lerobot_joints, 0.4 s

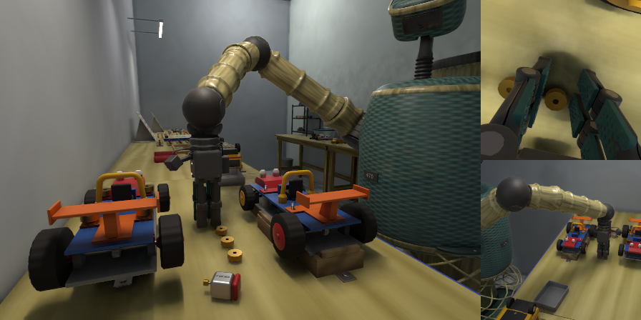R joints 125 7 54 93 -52 -63 60, 718 134 26, 0 0 -100, 10 -100 0, 32. Torso joints 402. Camera 758 681 246, -21 -96 -18, -98 21 0
{"j1.pos": 125.3, "j2.pos": 6.7, "j3.pos": 54.3, "j4.pos": 92.8, "j5.pos": -51.9, "j6.pos": -63.1, "j7.pos": 59.6, "grip.pos": 29, "t1.pos": 402.1}

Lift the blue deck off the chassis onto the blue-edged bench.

{"j1.pos": 127.0, "j2.pos": 6.5, "j3.pos": 54.3, "j4.pos": 92.4, "j5.pos": -49.9, "j6.pos": -63.9, "j7.pos": 62.1, "grip.pos": 40, "t1.pos": 402.2}
